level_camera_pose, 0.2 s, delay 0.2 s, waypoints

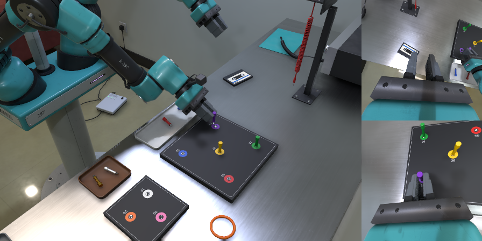R 76 637 744, 71 56 -42, -51 0 -86, 11. L 125 487 1014, 64 66 -40, -53 -1 -85, 23. Camera 1543, -1 66 75, 100 2 0
R519659436571556458449500414011 L531622503564566460447499415023

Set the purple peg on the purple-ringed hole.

R521662435572556458450500414000 L531622504564566459447499415023
